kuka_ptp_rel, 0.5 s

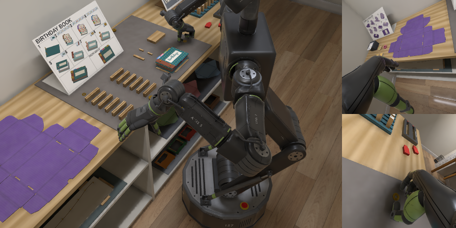R joints 103 89 -132 109 -111 98 -17, 242 -538 814, 0 0 -100, -75 -66 0, 18, tips 17 24 107, 17 70 108, 6 44 74, -10 40 66, -21 39 59. L joints 88 88 -60 119 85 -83 31, 402 389 1099, 0 0 -100, -100 0 0, 96, tips 15 12 123, 21 -106 124, 4 -106 125, -13 -107 122, -28 -104 102. Torso joints 397. Base. Camera 274 1145 1990, 2 -69 -73, -100 -2 -2

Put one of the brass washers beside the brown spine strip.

R: PTP_REL {A1 -1.90, A2 -1.72, A3 -1.00, A4 -1.27, A5 0.29, A6 -2.87, A7 1.17}
R: GRIP(17.3)
R: SET_thumb({thumb_x 0.1, thumb_y 1.7, thumb_z -0.4})
R: SET_index({index_x -1.2, index_y -2.2, index_z 0.6})
L: PTP_REL {A1 0.00, A2 -0.06, A3 0.00, A4 -0.02, A5 -0.03, A6 -0.02, A7 0.02}
